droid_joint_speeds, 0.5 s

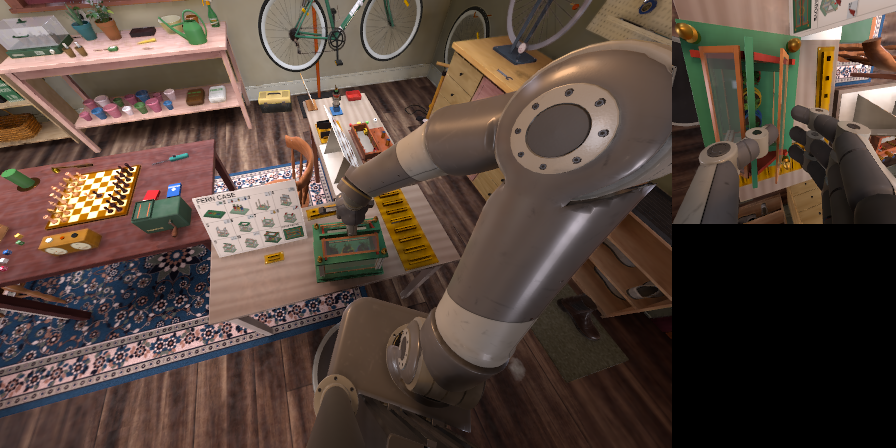R joints 0 19 39 133 -49 26 44, 438 254 265, 25 11 -96, 88 39 27, 14, tips 0 -20 176, 30 18 178, 0 18 178, -30 18 178. Torso joints 892. Base. Head 16 58. Camera 6 176 946, 50 15 -85, 28 -96 0

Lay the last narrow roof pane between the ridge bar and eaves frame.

[0.42, -0.29, 0.41, -0.08, 0.57, 0.30, -0.69, 0.62, 0.000, -0.046, 0.000, 0.000, 0.045, 0.000, 0.000, 0.045, 0.000, 0.000, 0.045, 0.000, 0.000, 0.000, 0.000, 0.000, 0.00, 0.00]
